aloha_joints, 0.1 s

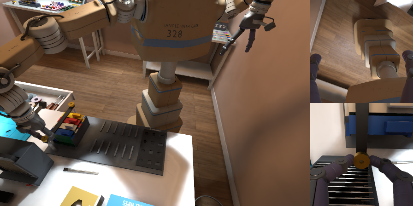R joints 48 72 -54 41 -78 -4 -5, 259 -685 120, -1 0 -100, 53 85 0, 19, tips 0 -18 146, 0 18 146. L joints 143 20 -103 119 -69 45 -77, 281 144 438, 0 0 -100, 0 -100 0, 126, tips 0 75 146, 0 -74 147. Torso joints 570. Base. Camera 682 -431 689, -61 33 -72, 38 92 11
[2.495, 0.346, -1.799, 2.083, -1.196, 0.791, -1.351, 1.00, 0.000, 0.075, 0.146, 0.000, -0.074, 0.147, 0.834, 1.265, -0.936, 0.709, -1.358, -0.074, -0.079, 0.15, 0.000, -0.018, 0.146, 0.000, 0.018, 0.146, 0.570, 0.000, 0.000, 0.000]

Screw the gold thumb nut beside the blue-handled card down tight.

[2.493, 0.345, -1.799, 2.084, -1.195, 0.789, -1.350, 1.00, 0.000, 0.075, 0.146, 0.000, -0.074, 0.147, 0.816, 1.272, -0.928, 0.730, -1.345, -0.067, 0.484, 0.03, 0.000, -0.002, 0.139, 0.000, -0.006, 0.136, 0.571, 0.000, 0.000, 0.000]
